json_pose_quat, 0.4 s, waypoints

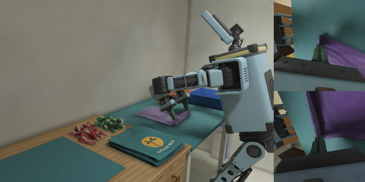R 388 -102 853, -54 9 -84, 84 0 -54, 3. L 387 123 855, -54 -9 -84, 84 1 -54, 3. Base. Camera -267 1374 1381, 60 -76 -24, -78 -62 2
{"right": {"position": [0.388, -0.102, 0.853], "rotation": [0.229, -0.687, -0.668, 0.171], "gripper": 0.003}, "left": {"position": [0.387, 0.123, 0.855], "rotation": [0.169, -0.664, -0.691, 0.230], "gripper": 0.003}, "base": [0.000, 0.000, 0.000]}

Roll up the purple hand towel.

{"right": {"position": [0.421, -0.103, 0.839], "rotation": [0.313, -0.672, -0.633, 0.224], "gripper": 0.001}, "left": {"position": [0.421, 0.123, 0.839], "rotation": [0.223, -0.632, -0.673, 0.311]}}
